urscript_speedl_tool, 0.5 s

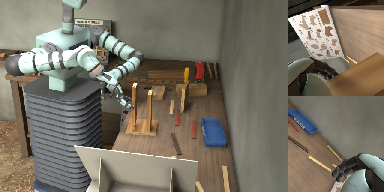R -125 570 1241, 0 100 0, 99 0 -15, 45, tips 13 10 104, 18 68 106, 4 68 105. L -43 731 1522, 90 42 -10, 11 0 99, 60, tips 14 -1 105, 18 -73 105, 4 -74 105. Base. Camera 893, 1 41 91, 100 -2 0

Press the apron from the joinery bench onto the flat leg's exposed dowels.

speedl(in_tool([0.000, 0.000, 0.000, 0.00, 0.00, 0.00]), a=5) # right
rq_move(114) # right
set_thumb([0.000, 0.000, 0.000]) # right
set_index([0.000, 0.000, 0.000]) # right
set_middle([0.000, 0.000, 0.000]) # right
speedl(in_tool([0.014, 0.000, 0.006, 0.00, 0.00, 0.00]), a=5) # left
rq_move(113) # left
set_thumb([0.000, 0.000, 0.000]) # left
set_index([0.000, 0.000, 0.000]) # left
set_middle([0.000, 0.000, 0.000]) # left
set_base([0.000, 0.000, 0.000])
